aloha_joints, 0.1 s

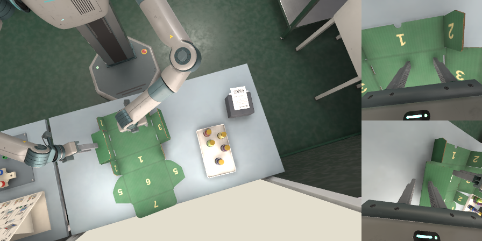R joints 82 47 -99 94 -77 57 -139, 625 -196 82, 0 43 -90, 0 90 43, 39. L joints 84 17 -110 91 -96 68 -104, 595 41 15, 0 0 -100, 1 100 0, 71. Torso joints 739. Base. Camera 798 202 1132, -14 5 -99, 34 94 0
[1.473, 0.299, -1.924, 1.587, -1.684, 1.190, -1.820, 0.56, 1.434, 0.812, -1.734, 1.641, -1.349, 1.000, -2.423, 0.31, 0.739, 0.000, 0.000, 0.000]

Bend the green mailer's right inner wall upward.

[1.454, 0.292, -1.934, 1.570, -1.692, 1.180, -1.826, 0.57, 1.450, 0.759, -1.726, 1.660, -1.367, 0.995, -2.342, 0.27, 0.737, 0.000, 0.000, 0.000]
